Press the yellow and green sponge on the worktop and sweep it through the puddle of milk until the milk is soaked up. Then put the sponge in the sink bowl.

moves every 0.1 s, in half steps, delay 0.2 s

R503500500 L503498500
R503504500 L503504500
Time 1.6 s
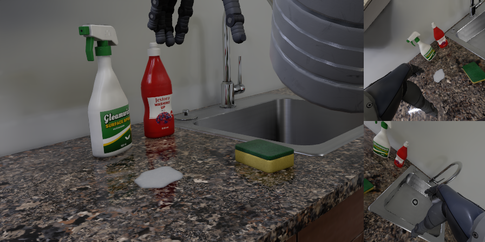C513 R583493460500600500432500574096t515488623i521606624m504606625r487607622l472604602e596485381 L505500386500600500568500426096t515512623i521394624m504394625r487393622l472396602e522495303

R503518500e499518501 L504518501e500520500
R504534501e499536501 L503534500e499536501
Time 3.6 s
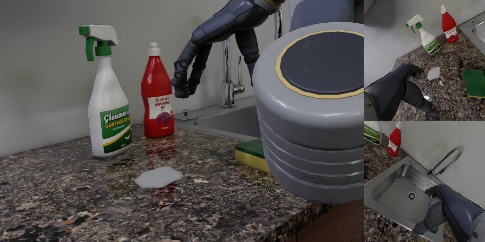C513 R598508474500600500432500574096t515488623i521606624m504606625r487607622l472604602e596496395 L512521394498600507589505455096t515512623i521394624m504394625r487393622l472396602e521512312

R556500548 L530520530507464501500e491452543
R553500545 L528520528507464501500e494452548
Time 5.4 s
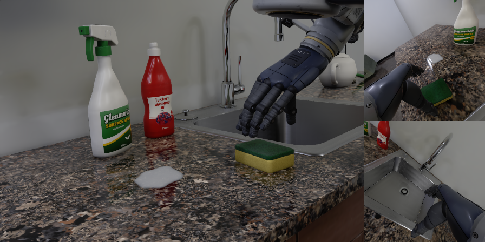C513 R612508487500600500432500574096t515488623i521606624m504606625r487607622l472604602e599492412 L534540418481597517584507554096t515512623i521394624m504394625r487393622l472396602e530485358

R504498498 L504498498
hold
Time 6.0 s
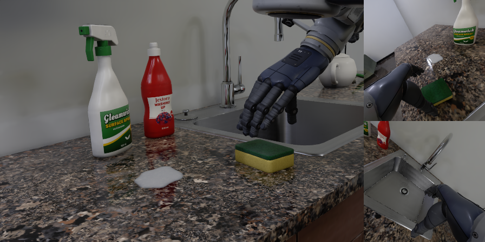C513 R613508487500600500432500574096t515488623i521606624m504606625r487607622l472604602e599492412 L534540418481597517584507554096t515512623i521394624m504394625r487393622l472396602e530485358

L490564523t500489501i500512501m500512500r500512500l500509505e514510523
L490562520i500513501m500512500r500512500e513522522
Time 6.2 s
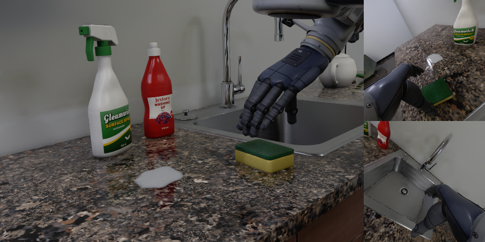C513 R613508487500600500432500574096t515488623i521606624m504606625r487607622l472604602e599492412 L534540419481597517584507554096t515512623i521394624m504394625r487393622l472396602e530485358

L492544512t500487500i500511500m500512500r500512500l501509504e506520511
L496524504t500488500i500511500m500512500r500512500l501510503
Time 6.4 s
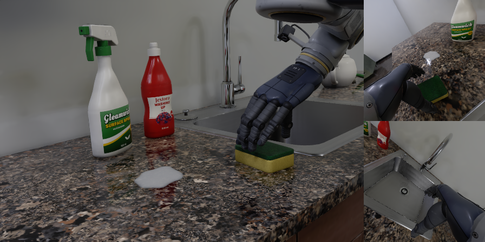C513 R613508487500600500432500574096t515488623i521606624m504606625r487607622l472604602e599492412 L532548422481597517584507554087t515504624i521404626m504402625r488401622l472401605e531485360

L500512500t500487500i500511500m500512500r500512500l500510502
Lt500487500i500511500m500512500r500512500l500512501
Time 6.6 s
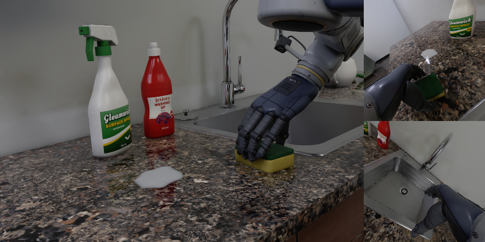C513 R613509487500600500432500574096t515488623i521606624m504606625r487607622l472604602e599492412 L531553423481597517584507554073t515498624i521410626m504409625r488408622l472406608e532488362

Lt500499500i500502500m500504500r500506500l500505500
Lt500495500i500502500r500505500l500504500
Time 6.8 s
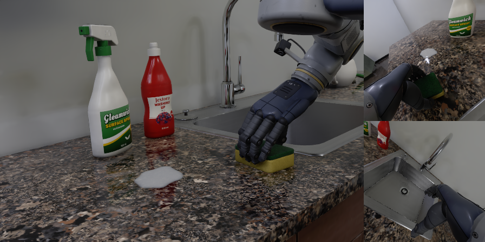C513 R613508487500600500432500574096t515488623i521606624m504606625r487607622l472604602e599492412 L531554423481597517584507554059t515491624i521417626m504416625r488416622l473414609e532488362

Lt500490499i500504499m500501499r500504500l500503500
Lt500488499m500502499
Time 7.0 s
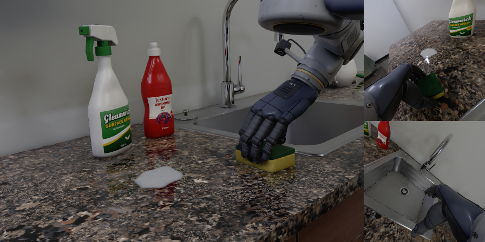C513 R613508487500600500432500574096t515488623i521606624m504606625r487607622l472604602e599492412 L531554423481597517584507554056t516490624i521418626m504419625r488419622l473419609e532489362

Lt500489499i500505500m500503500r500504500
Lt500490499i500505500m500504500r500504500l500503500
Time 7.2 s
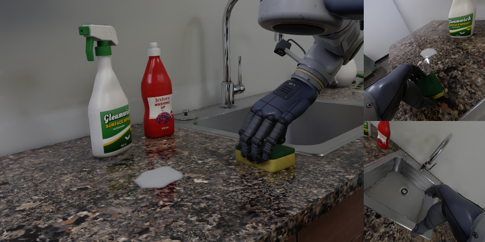C513 R613508487500600500432500574096t515488623i521606624m504606625r487607622l472604602e599492412 L531554423481597517584507554052t516487624i521420625m504419625r487421622l472421609e532489362

Li500506500r500504500
L500496497t499490499m500504500r500505500l500503500
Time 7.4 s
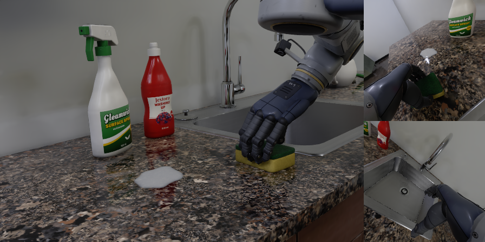C513 R613508487500600500432500574096t515488623i521606624m504606625r487607622l472604602e599492412 L531554423481597517584507554049t516484624i521421625m504420625r487422622l472421609e532489362

L496474496500510500500i500505500m500504500l500503500
L488454489500520500500t499490499i500505500
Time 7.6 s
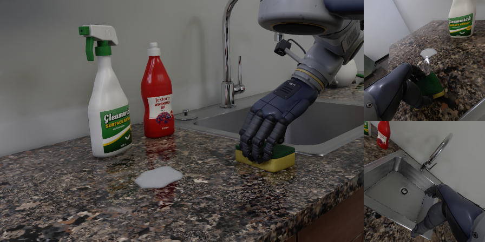C513 R613508487500600500432500574096t515488623i521606624m504606625r487607622l472604602e599492412 L531554423481597517584507554046t516483624i521422625m504421625r487423622l472423609e532489362

L469464478500528500500i500506499m500504499r500504499l500503500
L448486465500534500500t500490498m500504499r500504499e462472423
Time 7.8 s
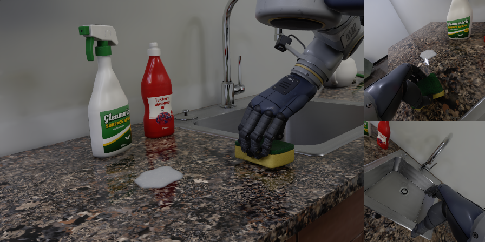C513 R613508487500600500432500574096t515488623i521606624m504606625r487607622l472604602e599492412 L531551423482597517586507551045t516483624i521423625m504422625r487425622l472424609e531487361

L435498455500536500500t500490498r500504500l500502500e462474410
L431500451500536500500i500505500m500503500e466482400
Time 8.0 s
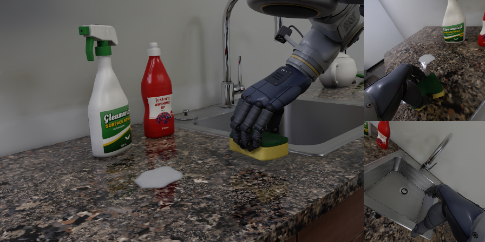C513 R613508487500600500432500574096t515488623i521606624m504606625r487607622l472604602e599492412 L526547420485597520592507539042t516482624i521425625m504424625r487426622l472426609e528484355

L428500452500536500500t499490499l500502500e473486392
L429502453500534500500m500503500r500503499e481488395
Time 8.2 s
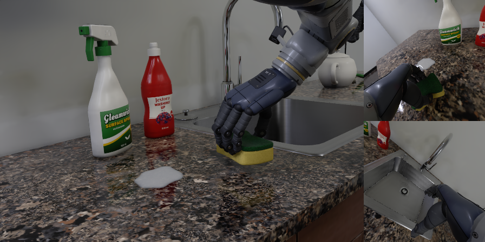C513 R613508487500600500432500574096t515488623i521606624m504606625r487607622l472604602e599492412 L519547415487597522596507526040t517481624i521426625m504425625r487427622l472427609e523481345

L441508461501530501500t499491499r500504499e490496413
L459516471501526501500t499493499l501502500
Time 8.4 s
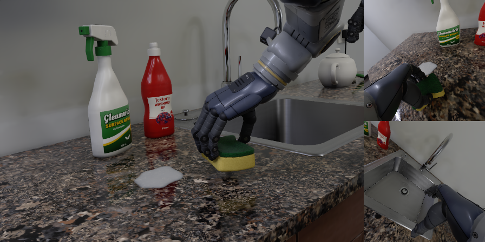C513 R613508487500600500432500574096t515488623i521606624m504606625r487607622l472604602e599492412 L511547410491597523599507512040t517480624i521426626m504425625r487427622l472427609e520479333

L475530483500520500500t499495499i500503499r501504500
L487538494500514500500t499496500
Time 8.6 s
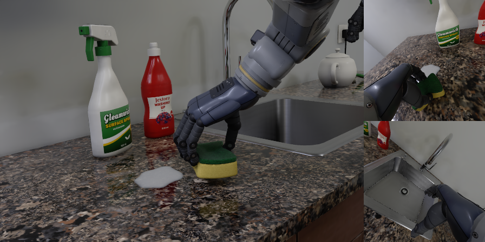C513 R613508487500600500432500574096t515488623i521606624m504606625r487607622l472604602e599491412 L505549406493597524600507501039t517480624i521426626m504426625r487428622l472428609e519478323

L496526499t499496500i500502500
L501510499500502500500l500501500
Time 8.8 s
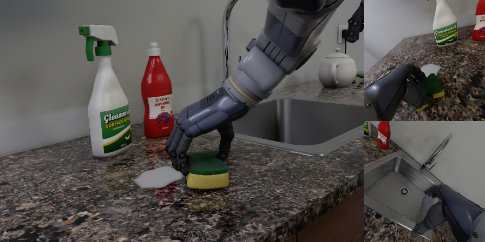C513 R613508486500600500432500574096t515488623i521606624m504606625r487607622l472604602e599492412 L502553405495597524600507494040t517482624i521426625m504426625r487429622l473429609e519480317

Lt498494499i500502500
hold
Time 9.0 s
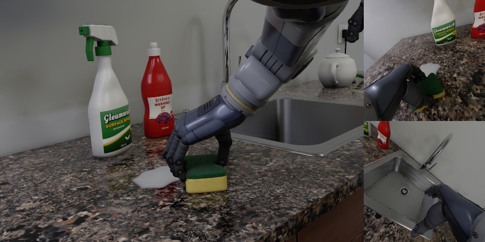C513 R613508487500600500432500574096t515488623i521606624m504606625r487607622l472604602e599492412 L502554405495597525599507492043t517484625i521426626m504426625r488430622l473429609e518482316

L500504500t498494499m500501500
L484502499t498492499
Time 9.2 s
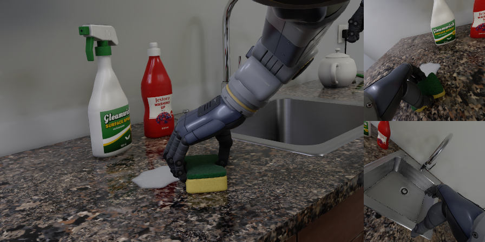C513 R613508487500600500432500574096t515488623i521606624m504606625r487607622l472604602e599492412 L502554405495597525599507491043t517485625i521426626m504426625r488430622l472429609e518482316

L467502498t498489499i500504499m500502500e501496499
L457502497t499486498i500505499
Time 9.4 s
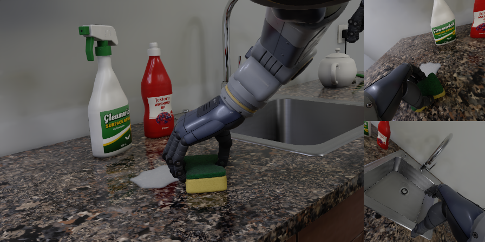C513 R613508487500600500432500574096t515488623i521606624m504606625r487607622l472604602e599492412 L501554405495597525599507491044t517486625i521426626m504426625r488430622l472429609e518482316

L455502497t499485498m500502499
L453502496
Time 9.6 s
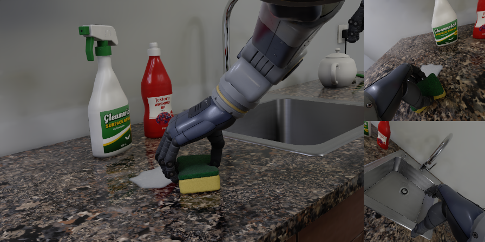C513 R613508487500600500432500574096t515488623i521606624m504606625r487607622l472604602e599492412 L497555405496597525599507491043t517485625i521427625m504427625r488430622l473429609e518481316

L454502494t498489499i500503500m500501500
L456500495t498492499i500502500
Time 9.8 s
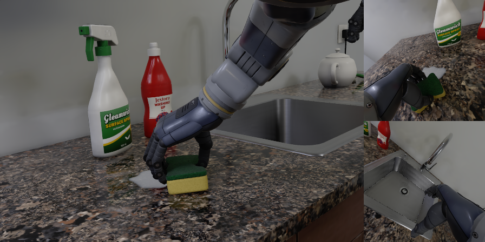C513 R613508487500600500432500574096t515488623i521606624m504606625r487607622l472604602e599492412 L492555405496597525599507491040t517483624i521427625m504428625r488431622l473429609e519482315

L455500497t498493499
L455502497t498494500i500501500e499504504
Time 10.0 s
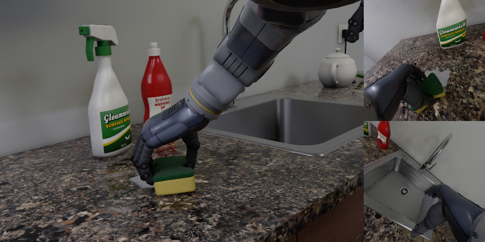C513 R613508487500600500432500574096t515488623i521606624m504606625r487607622l472604602e599492412 L487555404496597525599507491040t517483624i521427625m504427625r488430622l473429609e518482314

L457502497m501500500e499502507
L457502497t498494500e499506507
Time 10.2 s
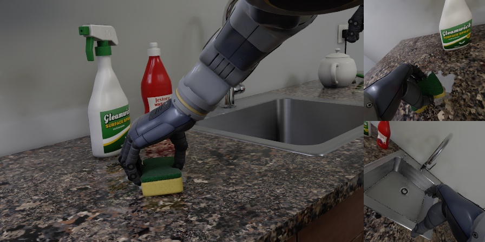C513 R613508487500600500432500574096t515488623i521606624m504606625r487607622l472604602e599492412 L482555404496597525599507491041t517484624i521427625m504427625r488430622l473429609e518483314

L456502498i500501500e499510507
L458502508e498508520
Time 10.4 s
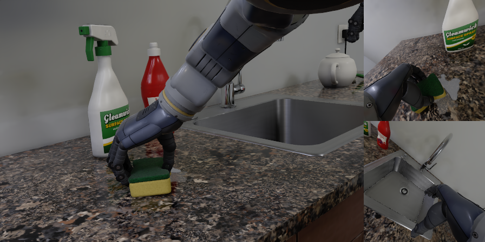C513 R613508487500600500432500574096t515488623i521606624m504606625r487607622l472604602e599492412 L478554404496597525599507491044t517486625i521427625m504427625r488431622l473429609e518483314

L464502519t498489499i500502500m500501500
L478502531t499487499i500503500
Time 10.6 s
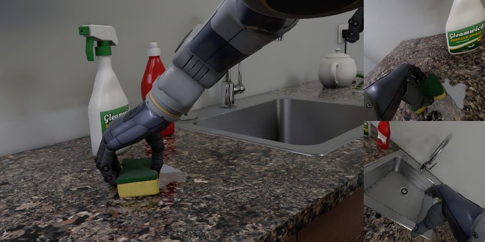C513 R613508487500600500432500574096t515488623i521606624m504606625r487607622l472604602e599492412 L474554404496597525599507491045t517487625i521427625m504427625r488431622l473430609e518484314

L491502540t499487498i500503499
L501502544t500489499
